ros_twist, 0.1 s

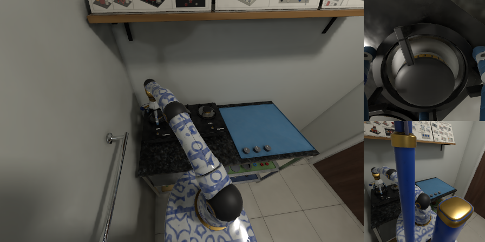R 657 239 106, 1 -1 -100, 100 0 1, 142, tips 0 -82 147, 71 41 147, -70 40 147. Base. Camera 17 141 761, 64 -9 -76, -13 -99 0

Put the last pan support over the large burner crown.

twist: {linear: {x: 0.001, y: 0.007, z: -0.024}, angular: {x: 0.00, y: 0.00, z: 0.00}}
gripper: {position: 0.132}
thumb: {thumb_x: 0.000, thumb_y: 0.000, thumb_z: 0.000}
index: {index_x: 0.000, index_y: 0.000, index_z: 0.000}
middle: {middle_x: 0.000, middle_y: 0.000, middle_z: 0.000}
cmd_vel: {linear: {x: 0.000, y: 0.000}, angular: {z: 0.00}}
